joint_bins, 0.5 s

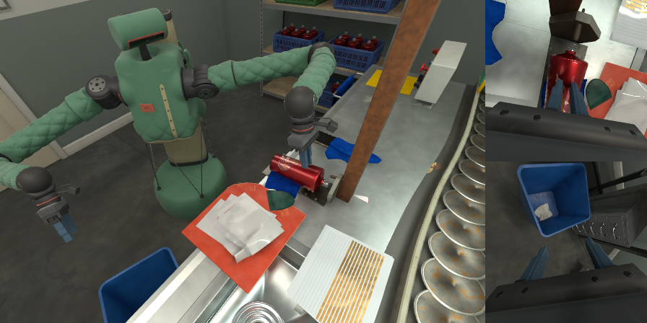R joints 61 59 -55 124 -114 77 -59, 729 -235 740, 48 26 -84, 74 39 54, 70. L joints -29 102 41 112 -90 90 76, 660 580 885, 22 15 -96, 72 -70 6, 15. Torso joints 366. Camera 1176 352 1441, -71 3 -71, 10 99 -6

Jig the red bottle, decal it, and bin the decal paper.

128 128 128 128 128 128 128 162 131 120 129 129 129 123 127 34 128
